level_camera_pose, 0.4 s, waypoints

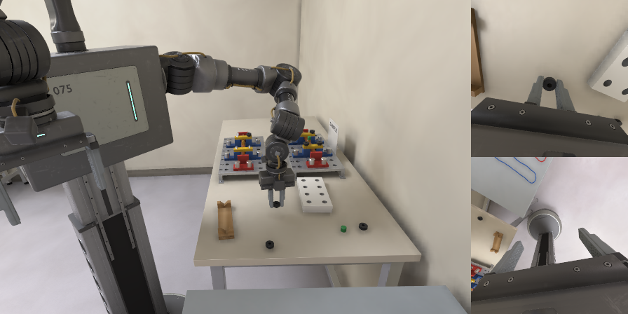R -283 221 352, 0 100 0, -71 0 -70, 110. L 108 558 778, 0 100 0, 99 0 11, 25. Camera 611, -3 43 90, 100 6 0
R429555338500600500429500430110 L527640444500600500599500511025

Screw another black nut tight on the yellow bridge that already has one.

L520631474500600500580500561000
